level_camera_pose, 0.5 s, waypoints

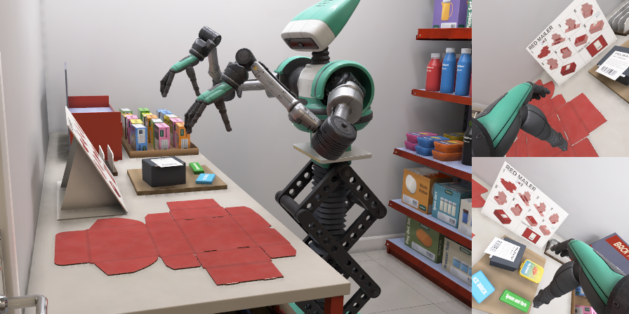R -188 194 1892, 0 100 -1, -97 0 -24, 96, tips 15 -12 123, 21 106 124, 4 106 125, -13 107 122, -28 104 102. L -75 256 1538, 0 100 0, 97 0 24, 96, tips 15 12 123, 21 -106 124, 4 -106 125, -12 -107 122, -28 -104 102. Base. Camera 1379, 0 22 98, 100 -1 0
R453548723500600499403500476096t500500500i500500500m500500500r500500500l500500500 L481564635500600500597500524096t500500500i500500500m500500500r500500500l500500500 B500500500

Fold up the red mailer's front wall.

R453548722500600500403500476096 L482564634500600500597500524096 B505595508
